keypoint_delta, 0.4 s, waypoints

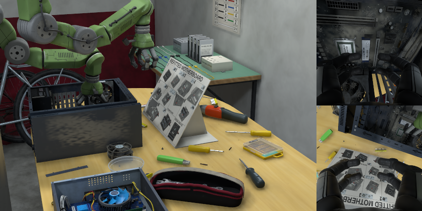R -69 476 1771, 0 100 -1, -59 0 81, 36, tips 18 -26 130, 18 26 131, -18 26 131, -18 -26 131. L -312 695 1873, -11 99 11, -95 -8 -32, 34, tips 18 25 131, 18 -25 131, -18 -24 131, -18 24 131. Base. Camera 759, -1 34 94, 100 2 0

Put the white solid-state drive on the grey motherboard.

R502500500496500504502500497i500500500m500500500 L502499507466489460506509469t500510504i500489505m500488505r500511505 B500500500
